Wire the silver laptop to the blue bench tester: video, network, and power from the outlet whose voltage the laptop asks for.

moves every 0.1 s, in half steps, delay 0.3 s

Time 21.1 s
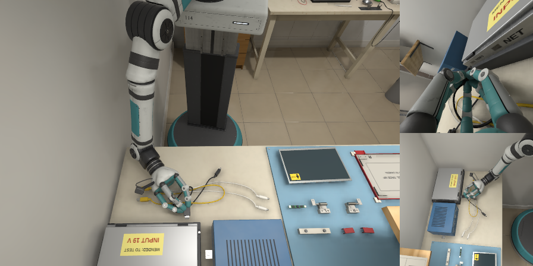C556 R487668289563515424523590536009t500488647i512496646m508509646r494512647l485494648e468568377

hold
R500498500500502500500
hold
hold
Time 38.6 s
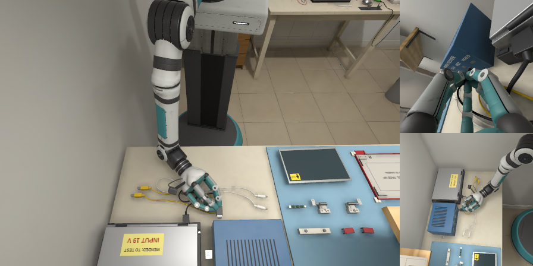C556 R513668290565514426521591536009t500488646i510496645m508510646r495512647l488494647e482564371

R501504485501500496500
R500502489
hold
hold
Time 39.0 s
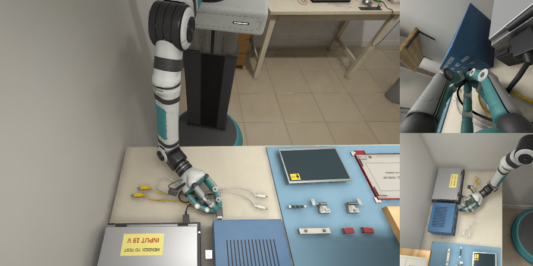C556 R513669288565514426522591536009t500488646i510497645m508510646r495512647l488494647e483564371

hold
R497498499
R497498497
R496498495
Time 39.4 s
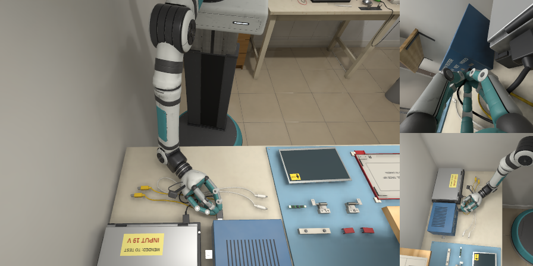C556 R513669287566514426522591536009t500488646i510497645m508510646r495512647l488494647e483566371

R498498494
R498498494
R498498494
hold
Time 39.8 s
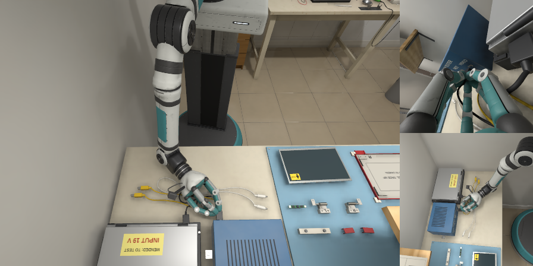C556 R513669286565514426522591536009t500488646i510497645m508510646r495512647l488494647e483567371

Rt500507497i492503496m494492495r504489494l511506494
Rt500508496i491503495m493491494r505487493l512506493
Ri491503494m493490493l513507492
R499498498500500500500t500511494i487504492m490487491r508484490l517508489
R500500500500504500500t500518488i477508482m484478481r514475480l527511479
